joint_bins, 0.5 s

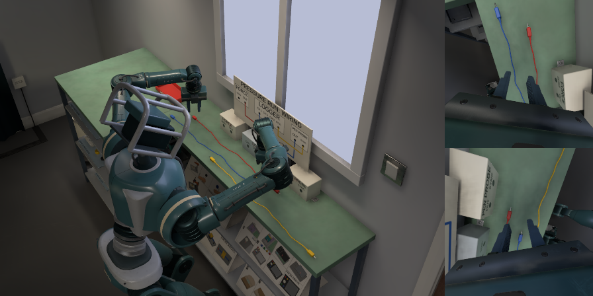R joints 109 14 -107 82 -78 90 -53, 500 -71 123, 5 -20 -98, -89 -46 5, 34. L joints 124 65 -123 89 -87 90 -96, 475 454 143, 4 18 -98, 90 -43 -4, 34. Torso joints 321. Base. Camera -383 -1109 1371, 42 65 -64, 83 -56 -3

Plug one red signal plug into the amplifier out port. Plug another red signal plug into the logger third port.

111 106 116 89 124 126 178 80 82 104 127 40 129 96 138 79 128 128 128 128
